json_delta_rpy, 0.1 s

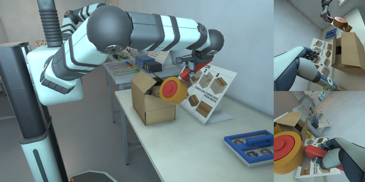R 545 -262 1087, 14 27 -95, 33 89 30, 14, tips 12 31 103, 18 60 105, 3 55 104, -10 54 101. L 446 184 1186, 8 -9 -99, -64 76 -12, 81, tips 13 10 103, 18 -89 104, 3 -89 105, -11 -90 102. Base. Camera 146 -786 1282, 29 88 -38, 94 -33 -5

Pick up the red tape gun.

{"right": {"position": {"x": 6.4, "y": -0.3, "z": 2.9}, "rotation": {"roll": 1.5, "pitch": -2.7, "yaw": -4.9}, "grip": 0.01}}
